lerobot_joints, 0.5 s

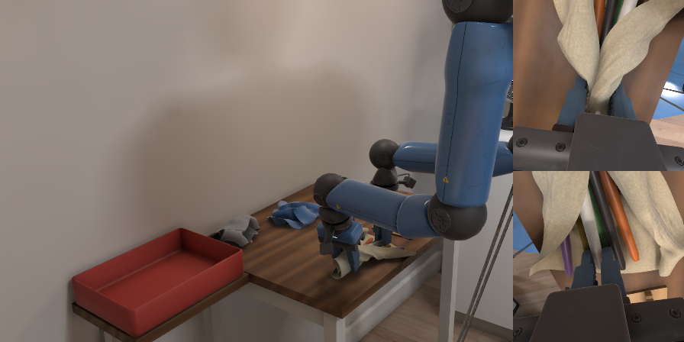R joints -25 3 89 0 -91 -63, 419 -59 28, 0 0 -100, 100 -3 0, 11. L joints -9 -3 91 19 -83 -75, 421 89 21, 5 -34 -94, -99 -14 0, 29. Torso joints 738. Base. Camera -336 1121 702, 67 -66 -33, -71 -70 -5
{"right_j1.pos": -24.8, "right_j2.pos": 2.7, "right_j3.pos": 88.5, "right_j4.pos": 0.0, "right_j5.pos": -91.0, "right_j6.pos": -63.4, "right_grip.pos": 12, "left_j1.pos": -8.8, "left_j2.pos": -3.1, "left_j3.pos": 91.2, "left_j4.pos": 19.3, "left_j5.pos": -82.6, "left_j6.pos": -74.6, "left_grip.pos": 31, "t1.pos": 738.0, "forward.pos": 0.0, "left.pos": 0.0, "turn_left.pos": 0.0}

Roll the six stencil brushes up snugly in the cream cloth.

{"right_j1.pos": -24.6, "right_j2.pos": 2.5, "right_j3.pos": 89.3, "right_j4.pos": 0.0, "right_j5.pos": -91.5, "right_j6.pos": -63.6, "right_grip.pos": 28, "left_j1.pos": -8.8, "left_j2.pos": -3.1, "left_j3.pos": 91.2, "left_j4.pos": 19.3, "left_j5.pos": -82.5, "left_j6.pos": -74.6, "left_grip.pos": 31, "t1.pos": 738.0, "forward.pos": 0.1, "left.pos": 0.0, "turn_left.pos": 0.0}
